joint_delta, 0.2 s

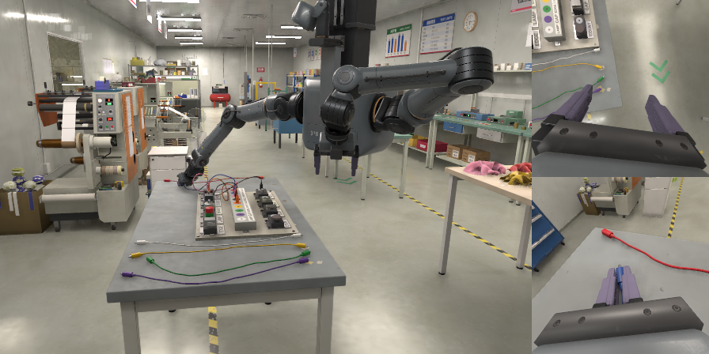R joints -10 84 -58 52 -16 -29 -10, 103 -972 838, -10 -84 -52, -99 12 0, 13. L joints 129 52 -116 127 -69 50 -156, 308 182 1141, -41 -29 -87, -57 82 0, 94. Torso joints 448. Base. Camera 1272 855 1408, -69 -69 -24, -71 71 1

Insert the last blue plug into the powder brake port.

R495514499517492502510487 L500500500500500500500500 B500500500
